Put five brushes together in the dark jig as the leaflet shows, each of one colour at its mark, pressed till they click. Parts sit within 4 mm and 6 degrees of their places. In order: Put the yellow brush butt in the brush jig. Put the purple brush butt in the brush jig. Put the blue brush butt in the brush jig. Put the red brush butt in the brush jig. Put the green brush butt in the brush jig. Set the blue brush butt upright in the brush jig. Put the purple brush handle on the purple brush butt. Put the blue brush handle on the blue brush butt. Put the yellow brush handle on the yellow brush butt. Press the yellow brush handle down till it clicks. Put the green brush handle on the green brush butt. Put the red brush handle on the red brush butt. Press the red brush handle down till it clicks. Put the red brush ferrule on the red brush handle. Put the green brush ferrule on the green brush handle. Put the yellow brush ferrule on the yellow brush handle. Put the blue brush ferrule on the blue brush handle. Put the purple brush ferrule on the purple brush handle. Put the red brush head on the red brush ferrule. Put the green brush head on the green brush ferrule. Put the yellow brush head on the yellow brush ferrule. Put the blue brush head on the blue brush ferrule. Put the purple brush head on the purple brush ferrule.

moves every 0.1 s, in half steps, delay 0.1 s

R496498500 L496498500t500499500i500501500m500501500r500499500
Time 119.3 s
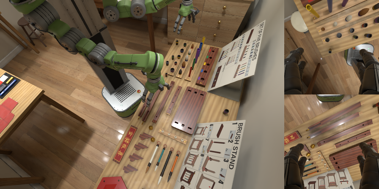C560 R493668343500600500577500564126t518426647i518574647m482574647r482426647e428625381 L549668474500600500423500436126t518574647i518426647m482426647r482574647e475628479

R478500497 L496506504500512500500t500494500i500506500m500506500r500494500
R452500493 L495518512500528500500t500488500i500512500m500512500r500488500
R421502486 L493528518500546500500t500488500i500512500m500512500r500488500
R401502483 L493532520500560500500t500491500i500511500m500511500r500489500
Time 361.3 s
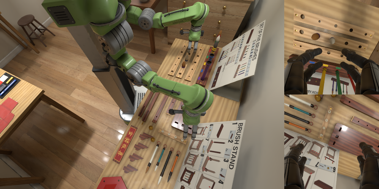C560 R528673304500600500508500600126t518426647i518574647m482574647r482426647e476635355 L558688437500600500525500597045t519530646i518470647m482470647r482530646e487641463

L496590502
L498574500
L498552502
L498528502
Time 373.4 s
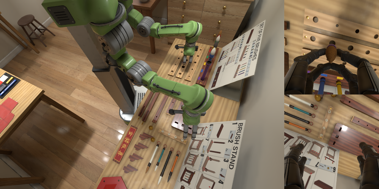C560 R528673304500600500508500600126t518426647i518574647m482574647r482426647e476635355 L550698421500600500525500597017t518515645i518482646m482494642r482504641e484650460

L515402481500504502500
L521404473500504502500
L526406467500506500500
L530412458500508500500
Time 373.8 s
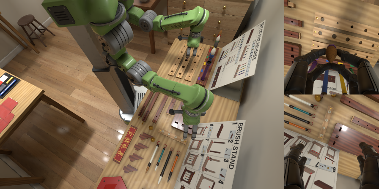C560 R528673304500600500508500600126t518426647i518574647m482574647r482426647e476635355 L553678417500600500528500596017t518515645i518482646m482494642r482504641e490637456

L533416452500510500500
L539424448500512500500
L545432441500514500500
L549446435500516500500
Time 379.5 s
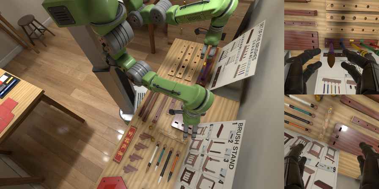C560 R528673304500600500508500600126t518426647i518574647m482574647r482426647e475635355 L565656394501600500546499589050t518533646i518467646m482468647r482532646e506618439

L434568536
L440566533
L453554527
L465540520
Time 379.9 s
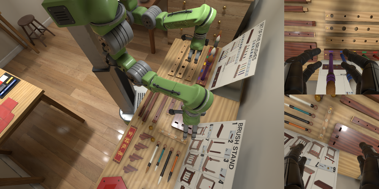C560 R528673304500600500508500600126t518426647i518574647m482574647r482426647e476635355 L552669401501600500546499589050t518533646i518467646m482468647r482532646e494629447

L481522511
hold
hold
hold
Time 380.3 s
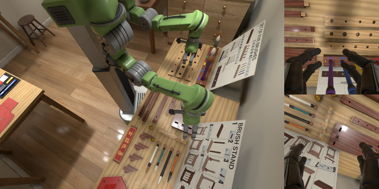C560 R528673304500600500508500600126t518426647i518574647m482574647r482426647e476635355 L547675403500600501546499589050t518533646i518467646m482468647r482532646e490633450

hold
hold
hold
hold
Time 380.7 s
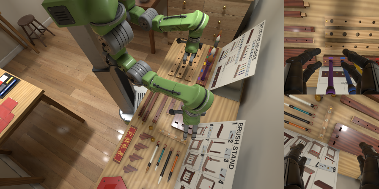C560 R528673304500600500508500600126t518426647i518574647m482574647r482426647e476635355 L547675403500600501546499589050t518533646i518467646m482468647r482532646e490632450

hold
hold
hold
hold
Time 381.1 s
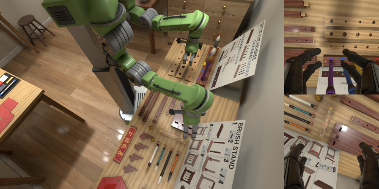C560 R528673304500600500508500600126t518426647i518574647m482574647r482426647e476635355 L547675403500600501546499589050t518533646i518467646m482468647r482532646e490632450

done
